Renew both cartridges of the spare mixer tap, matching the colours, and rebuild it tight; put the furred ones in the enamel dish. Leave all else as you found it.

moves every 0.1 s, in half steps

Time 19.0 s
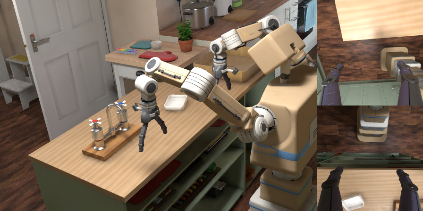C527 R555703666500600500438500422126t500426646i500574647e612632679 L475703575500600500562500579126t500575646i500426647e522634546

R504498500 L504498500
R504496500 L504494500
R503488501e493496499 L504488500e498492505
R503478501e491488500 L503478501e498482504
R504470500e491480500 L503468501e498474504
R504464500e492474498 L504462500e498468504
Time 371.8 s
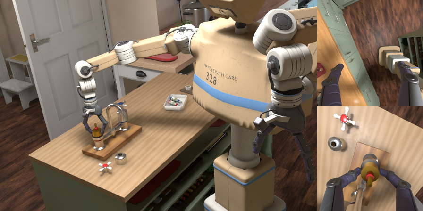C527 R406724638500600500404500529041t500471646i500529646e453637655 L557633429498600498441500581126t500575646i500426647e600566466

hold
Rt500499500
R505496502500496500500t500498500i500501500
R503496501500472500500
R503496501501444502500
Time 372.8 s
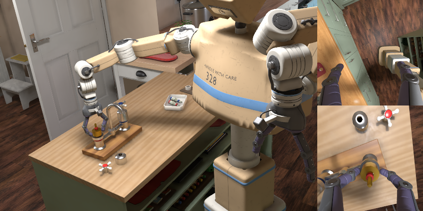C527 R406724638500600500423500437047t500468646i500532646e453635655 L557633429498600498441500581126t500575646i500426647e600566466

R503496501500390500500
R504496500500390500500
R504496500500390500500
R503496501500390500500e495486491
R503496501501388502500
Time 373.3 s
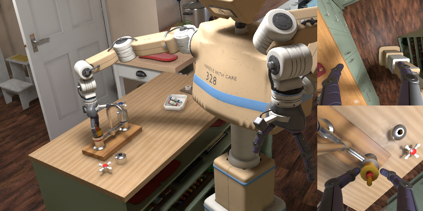C527 R406724638501600500512500401047t500468646i500532646e452633655 L558633429498600498441500581126t500575646i500426647e600566466

R503496501501388502500
R504496500500390500500
R503496498500390500500
R504496500500388500500
R503498501500390500500
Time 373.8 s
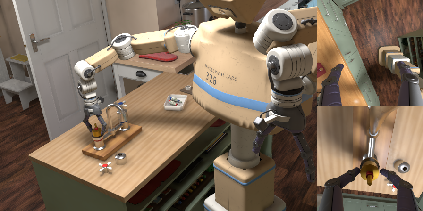C527 R406724638500600500591500459047t500468646i500532646e451630655 L557633429498600498441500581126t500575646i500426647e600566466

R503498501500392500500
R503496501500392500500
R504496500500390500500
R504496500500388500500
R503496501498390501500e497486495
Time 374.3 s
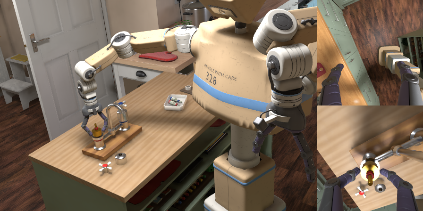C527 R406724638501600500584499554047t500468646i500532646e451628654 L557633429498600498441500581126t500575646i500426647e600566466

R502496499498388501500
R504496500500390500500
R504496500500390500500
R502496499500392500500
R503496501500406500500
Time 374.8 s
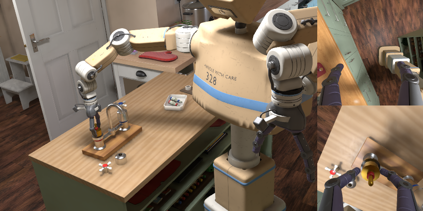C527 R406724638501600500499500600047t500468646i500532646e450625653 L557633429498600498441500581126t500575646i500426647e600567466

R503496501498426501500
R503496501498458501500
hold
hold
Rt500504500i500496500
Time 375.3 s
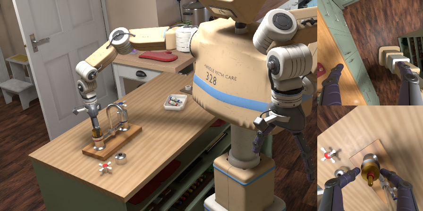C527 R406724638500600500465500594047t500468646i500532646e450624653 L558633429498600498441500581126t500575646i500426647e600567466

hold
Rt500504500i500496500
Rt500504500i500496500
Rt500504500i500501500
Rt500506499i500490498
Rt500521493i500468488
Rt500533484i500451473
R504496500500504500500t500537480i500448467
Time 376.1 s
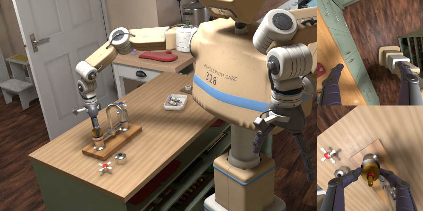C527 R406724638500600500465500594035t500475645i500526646e450624653 L557633429498600498441500581126t500575646i500426647e600567466

R504496500500528500500t500538479i500447466
R504496500500560500500
R504496500500588500500t500537480
R504496500500606500500
R504496500500614500500
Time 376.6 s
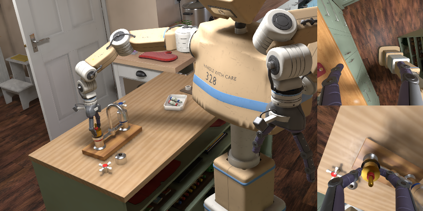C527 R406724638500600500524500597034t500476645i500527646e451626654 L557633429498600498441500581126t500575646i500426647e600566466

R504496500500616500500
R506496499500614500500e497506495
R506496499500616500500
R506496499500618500500
R505496497500616500500
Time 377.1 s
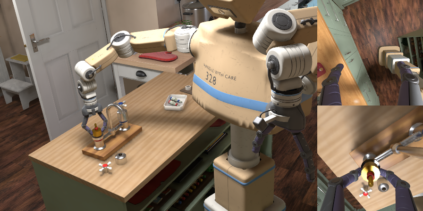C527 R406724639500600500596500526034t500476645i500526646e451628655 L557633429498600498441500581126t500575646i500426647e600566466

R505496497500616500500
R505496497500616500500
R505496497500616500500
R504496495500616500500
R504496495498616501500
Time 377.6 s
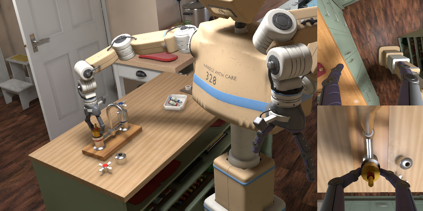C527 R406724639500600500570500429034t500476645i500526646e452631655 L557633429498600498441500581126t500575646i500426647e600566466

R504496495498618501500
R504496495500614500500
R502496495500616500500
R502496495500614500500
R502496496500616500500
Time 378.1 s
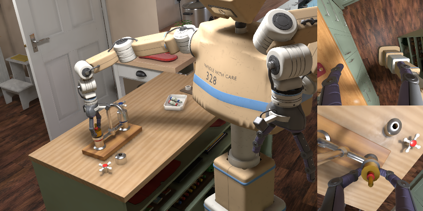C527 R406724639501600500472500404034t500476645i500526646e452635655 L558633429498600498441500581126t500575646i500426647e600566466

R502496496501616502500e500504496
R501496497501616502500
R501496497499616503500
R501496497498616501500
R501496497500598500500
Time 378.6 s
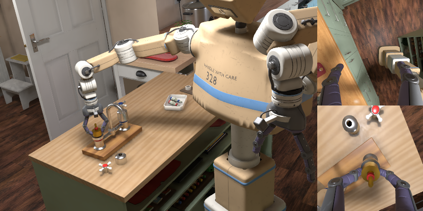C527 R406724639500600500402500478034t500476645i500526646e453637655 L558633429498600499441500581126t500575646i500426647e600566466

R501496497500578500500
R502496499500546500500
hold
hold
Rt500529487i500457478
Rt500510497i500483496
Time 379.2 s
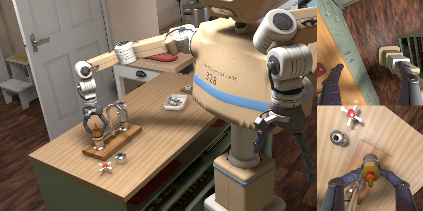C527 R406724638501600500401500513034t500476645i500526646e453637655 L558633429498600498441500581126t500575646i500426647e600566466

Rt500499500i500501500
R502496499t500497500i500503500
Rt500496500i500505500
R503496501500502500500t500485500i500516500
Rt500483500i500513500
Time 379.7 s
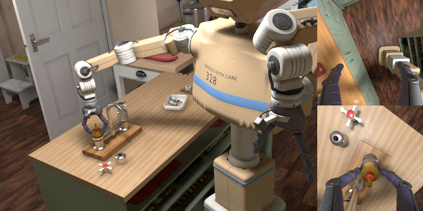C527 R406724638501600500401500514049t500467645i500533646e453637654 L557633429498600498441500581126t500575646i500426647e600566466

Rt500489500i500509500
Rt500497500
hold
R504494500
R504482500
R504466500e499476507
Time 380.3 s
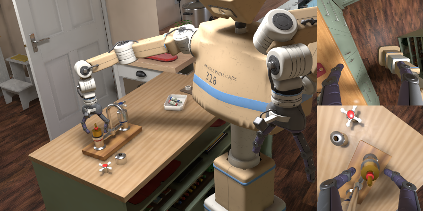C527 R406723638501600500401501515068t500457646i500542646e453637655 L557633429498600498441500581126t500575646i500426647e600566466

R504442500e497460511
R505426497500496500500e496450509
R513440490500470500500e499454510
R522470483500440500500e504464511
R537508472500424500500e500480509
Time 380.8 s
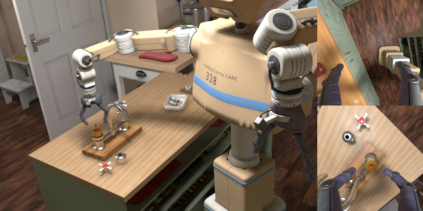C527 R408710637500600500400500493068t500457646i500542646e453626660 L558633429498600498441500581126t500575646i500426647e600567466

R549538461500414500500e500494504
R555554455500410500500e499508498
R558556453499408498500e498516492
R558554453499408498500
R556554452500408500500
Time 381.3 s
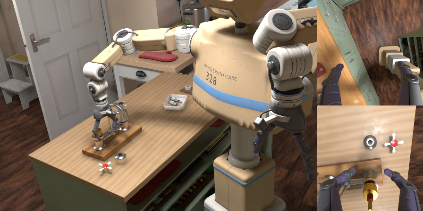C527 R421723625500600501437501422068t500457646i500542646e453627660 L557633429498600498441500581126t500575646i500426647e600566466

R554554453498410501500
R552550457497416499500
R541538467500436500500
R529526479500456500500
R515510489498478501500
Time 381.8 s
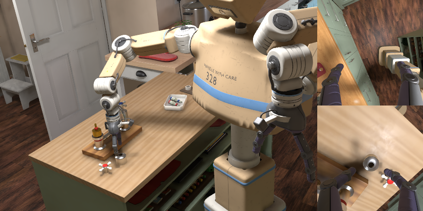C527 R432735615500600500498500400068t500457646i500542646e452633654 L558633429498600499441500581126t500575646i500426647e600566466

hold
R501498502500500500500
hold
hold
R503496501
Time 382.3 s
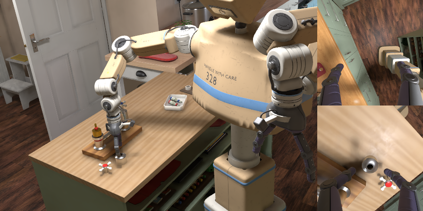C527 R433736615500600500501500400068t500457646i500542646e452633654 L558633429498600499441500581126t500575646i500426647e600566466

hold
R503502501
R503516501
R503532501
R501544502
R501546502
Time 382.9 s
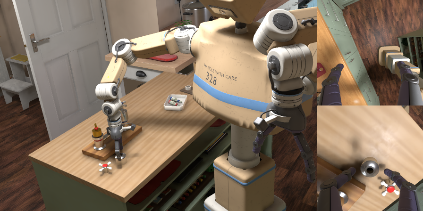C527 R433742615500600500501500400068t500457646i500542646e452637652 L558633429498600499441500581126t500575646i500426647e600566466

R503538501
R503522501
R503508501
hold
hold
